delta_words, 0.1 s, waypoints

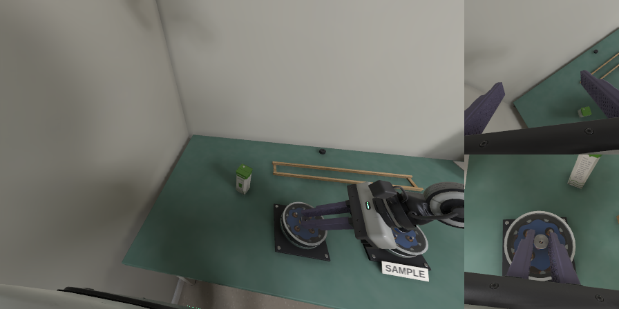R 211 434 185, -59 77 23, 36 -1 93, 24. L -99 -85 457, 40 76 52, 79 0 -61, 128. Base. Camera 517, 0 70 72, 100 0 0

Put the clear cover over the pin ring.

R down 4 tipaway 0 close 10 L near 1 B499500500
